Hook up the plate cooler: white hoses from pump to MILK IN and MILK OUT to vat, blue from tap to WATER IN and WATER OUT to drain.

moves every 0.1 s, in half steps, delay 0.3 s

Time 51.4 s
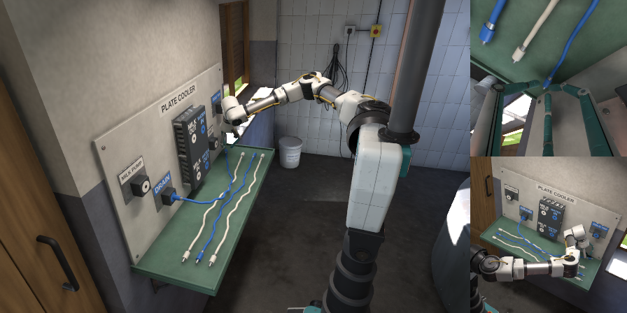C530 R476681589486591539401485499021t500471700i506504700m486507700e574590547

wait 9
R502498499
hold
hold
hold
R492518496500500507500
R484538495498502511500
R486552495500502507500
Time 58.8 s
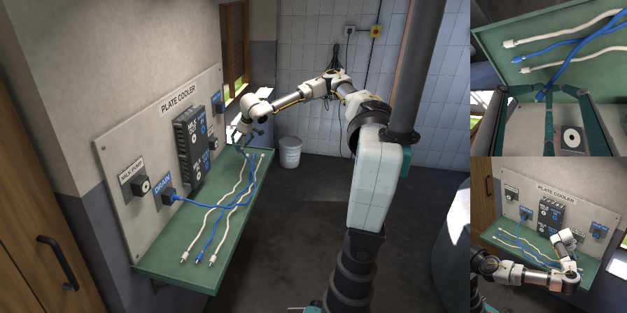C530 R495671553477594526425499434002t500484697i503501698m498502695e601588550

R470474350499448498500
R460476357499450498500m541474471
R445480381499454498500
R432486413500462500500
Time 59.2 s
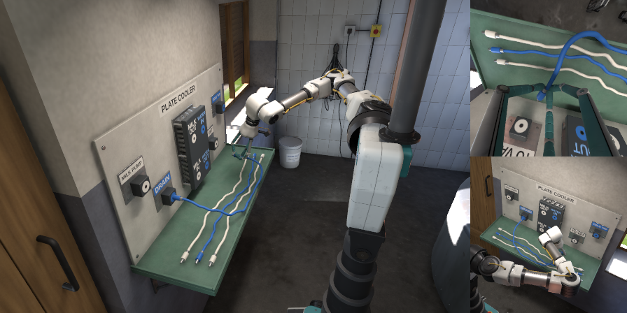C530 R493667531471594518448500415002t500484697i503501698m499503695e597587550

R431492452500472500500
R441496482498482501500
R465498497
R486498501
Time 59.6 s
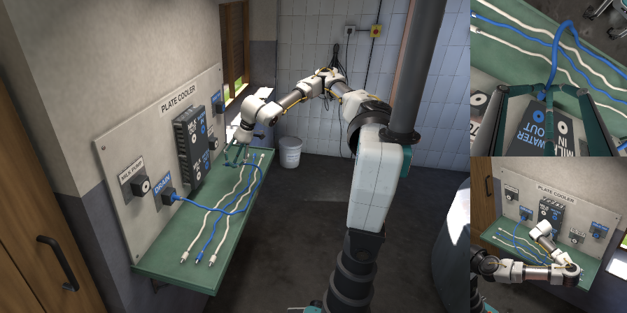C530 R481664511468594509473500404002t500484697i503501698m499503695e583585548

hold
hold
hold
R496498498502506503500
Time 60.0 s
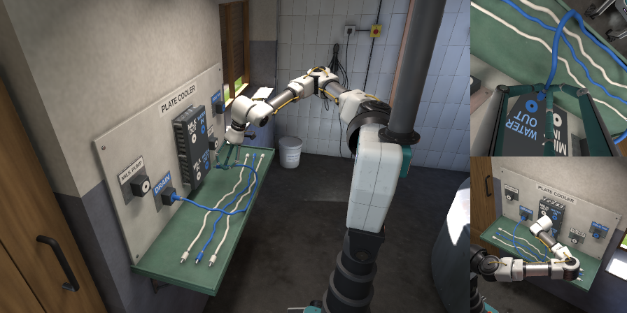C530 R477664510468594507477499403002t500484697i503501698m499503695e580585548

R490498497502510506500
R484500495503516510500
R481500494504520512500e489476496
R484500495504518512500
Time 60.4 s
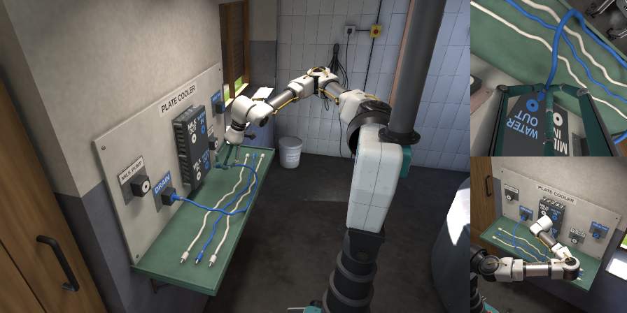C530 R476664511466594508475500403002t500484697i503501698m499503695e580585548

R486496498504514509500
R493498498502508506500
hold
hold
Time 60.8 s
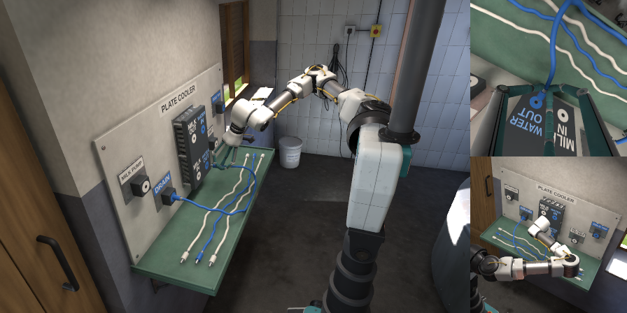C530 R472664511461591514466500406002t500484697i503501698m499503695e577582547

R502496496500502500500
hold
hold
R500498497
hold
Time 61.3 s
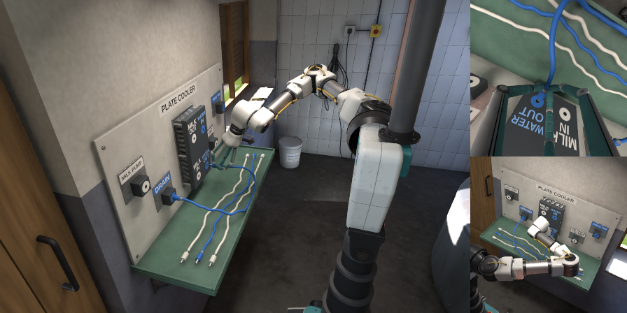C530 R472664511461591515464500407002t500484697i503501698m499503695e577582547

R500498497500500497500
R499498498497498490500
R499498498495496484500
R498500497494496482500
R498498497495496484500
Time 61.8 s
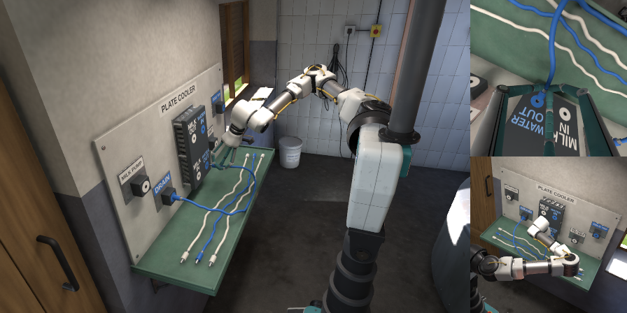C530 R472664511462591515464500407002t500484697i503501698m499503695e576582546

R499498496
hold
hold
hold
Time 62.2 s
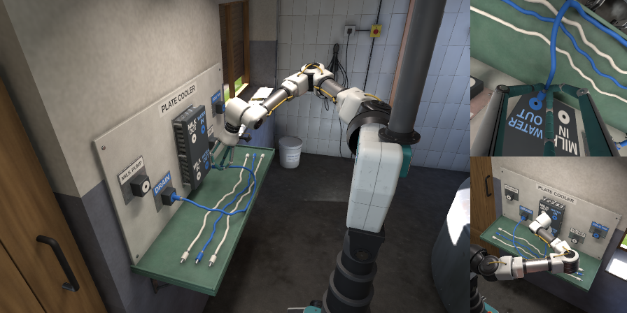C530 R472665511471595511466500406002t500484697i503501698m499503695e572580545

R503498498503504508500
R506500495504508515500
R508500494506510518500
R507500492506508518500
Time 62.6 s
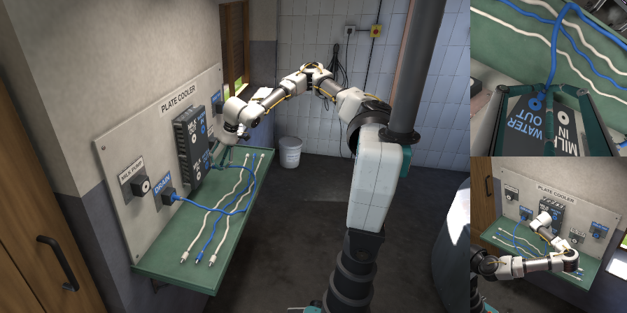C530 R472665511471595511466501406002t500484697i503501698m499503695e572580545

R504500495504506512500
hold
R502498496
hold
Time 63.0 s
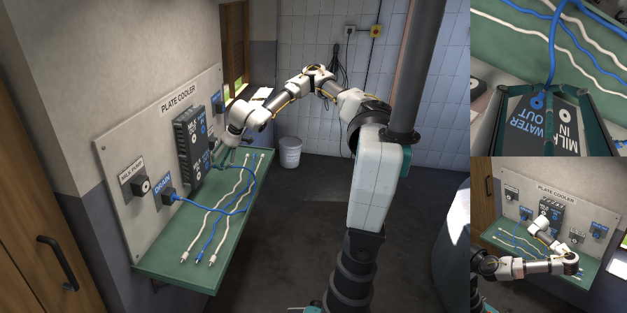C530 R472665511462591516462500408002t500484697i503501698m499503695e576582546

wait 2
R493496500501500502500
R484496505
R476496505
R476498505500502503500e492498499
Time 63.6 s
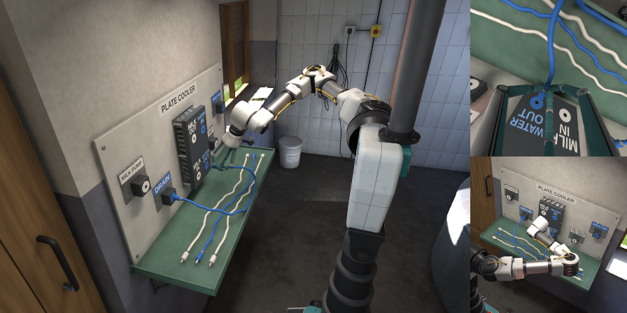C530 R472665511462591516462500408002t500484697i503501698m499503695e576583547

R484498502
hold
hold
hold
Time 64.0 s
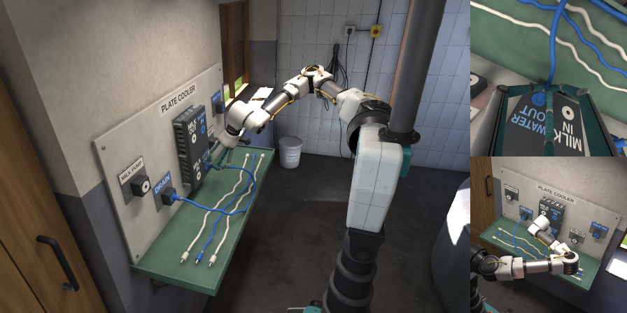C530 R468665512461591516461499408002t500484697i503501698m499503695e574582546

R493498500
R487498502
R482496503
R478496504
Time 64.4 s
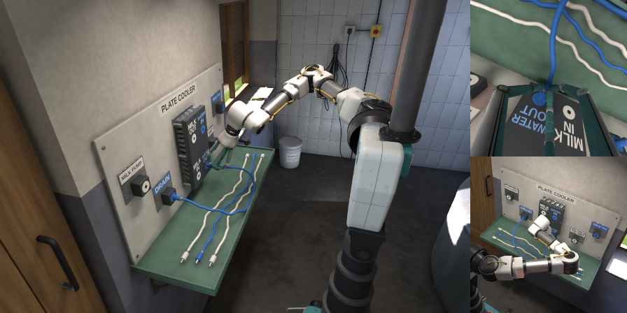C530 R468665512461591516461499408002t500484697i503501698m499503695e573582546

R478496504
R475494506
R470496507
R469494509
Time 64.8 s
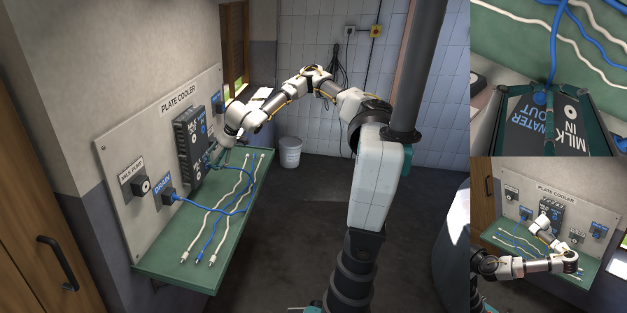C530 R466665513461591516461499408003t500484697i504500698m500503695e572582545

R475496504
R476494505
hold
hold
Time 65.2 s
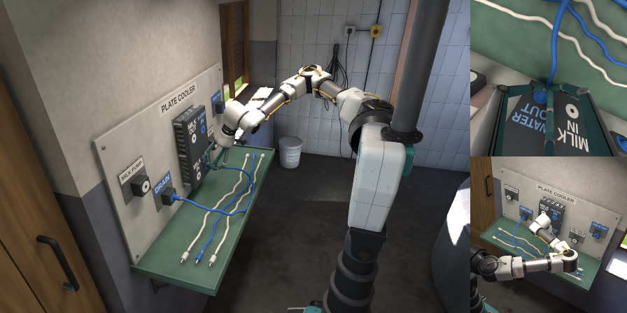C530 R464666513462591516460499408004t500484697i506500698m502503694e570582545

R488494501
R499494498
R506494495
R512494493501498502500
hold
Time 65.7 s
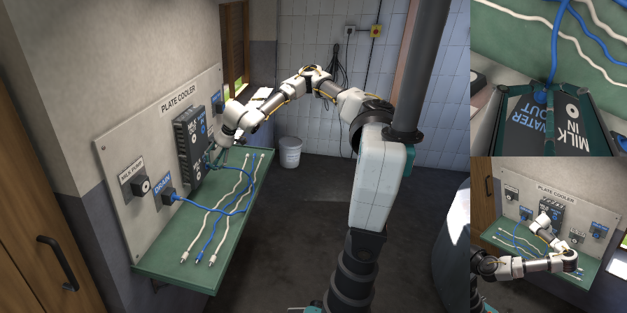C530 R465665513461591516460499408004t500484697i505500698m502503695e570582545

R510494493t500537483i452475467m535476475
Ri451474465m536476474
Rt500539481i449473463m538475472
hold
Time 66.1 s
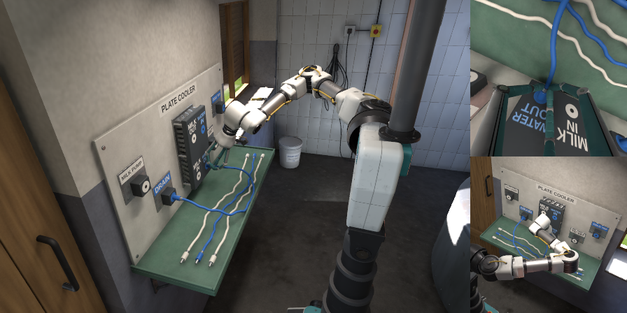C530 R465665513461591516461500408003t500484697i505500699m501503694e572583546

hold
Rt500536484i454476468m534477476
R507496490t500519493i476489486m513489492
R508496487t500499501i505506499m487504503
R511496484t500492502i516512501m478509505
R517490482t500491503i519512501e510494503
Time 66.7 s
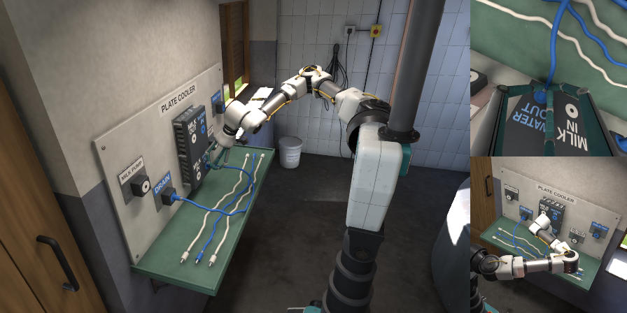C530 R465665513460590516461500408003t500484697i505500699m501503694e572583546

R518482484t500492501i513508501m486507503e515488504
R524466485t500497500i504502500
R535452486t500500499i499500500m499501500
R551428494500508500500t500502500
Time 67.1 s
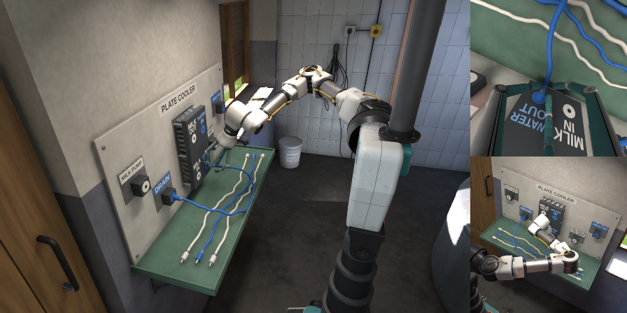C530 R467664511460590516461499408036t500475700i522513699m480511699e573581546

R564422509500520500500
R564446542499538498500
R555478576499554498500e546500508
R544506602499564496500e536506508
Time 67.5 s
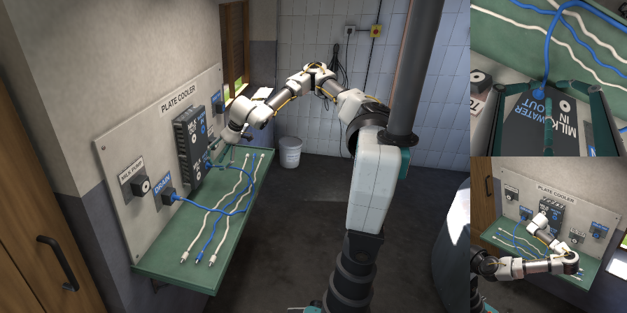C530 R475654510461590518457499410037t500475700i521513699m479512699e579578547

R540518613500570497500e526506505
R537522615500570497500
R532524616500570497500
R531526617499570498500
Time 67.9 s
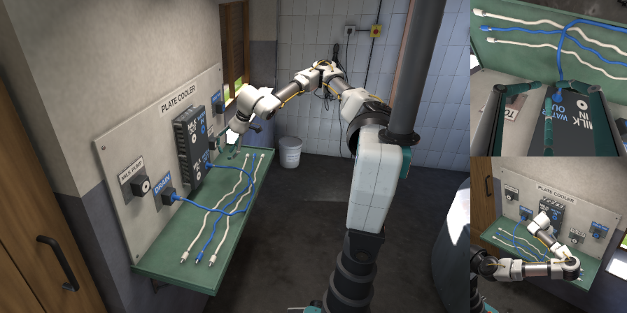C530 R483652523469591527433499425036t500476700i521513699m479512699e586578548

R526530618500570497500
R525532619500570497500
R522534619500570497500e482510499
R522536622500570497500e476510498
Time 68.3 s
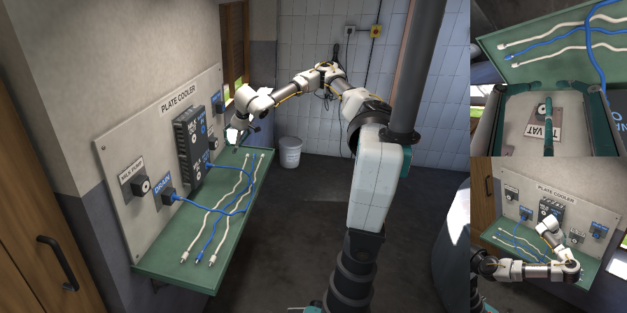C530 R489657544483592536409500459036t500476700i521513699m479512699e587581548

R518542620502568499500e464510495
R514558605502558499500e459518496
R506574581500544500500e460522493
R502576549500526500500e468526494
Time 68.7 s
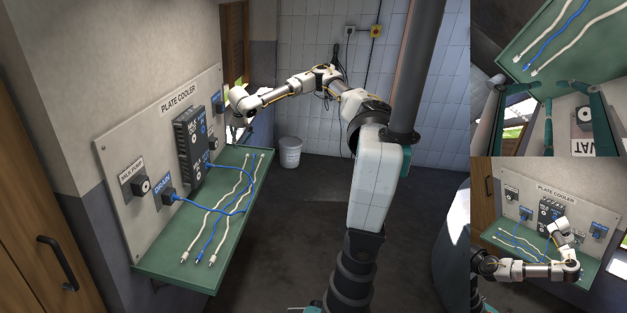C530 R494664566501592539400501499036t500476700i521513699m479512699e583582548

R500566523
R499542506503504500500
hold
hold
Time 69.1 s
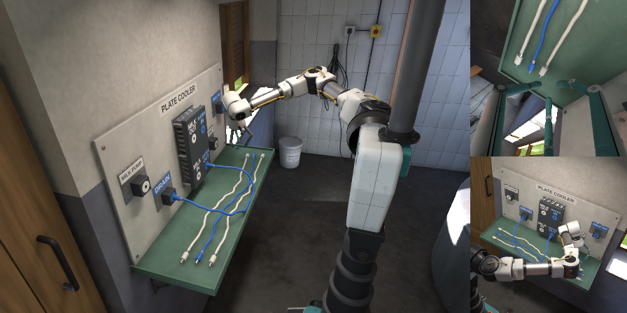C530 R496676579511592537403502524036t500476700i521513699m479513699e577586547

hold
Rt500496500i490494500m508495500
Ri487492501
Ri487492500
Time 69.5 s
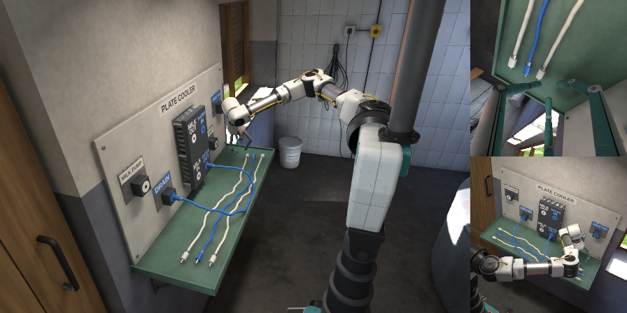C530 R495680580512592538403502525036t500476700i521513699m479513699e576587547

Ri492495500
hold
hold
hold
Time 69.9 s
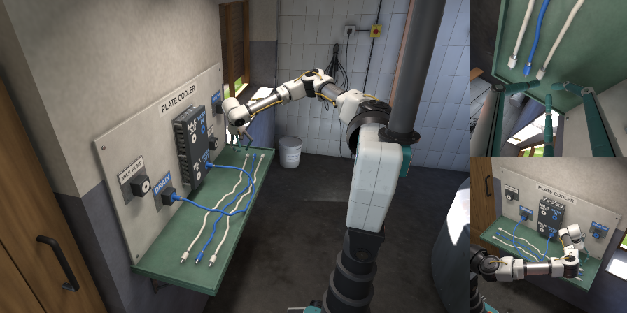C530 R496680580512592538403502525023t500472700i508505700m486508699e576587547

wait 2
R510508487500502500500
R519522478
R527538472500504500500
R525546474
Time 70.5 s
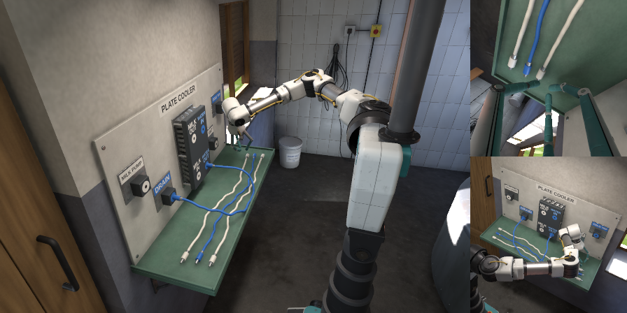C530 R496680580512592538403502525021t500472700i506503700m487508699e576587547

R517544480
R508538487
R504522495
R500510497
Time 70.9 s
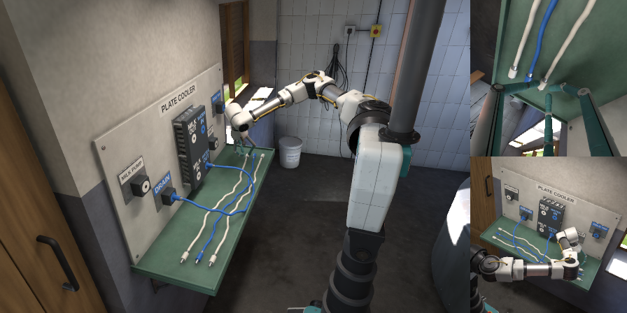C530 R500688576512592537404502527021t500472700i506503700m487508699e578590547

hold
hold
hold
Rt500515500
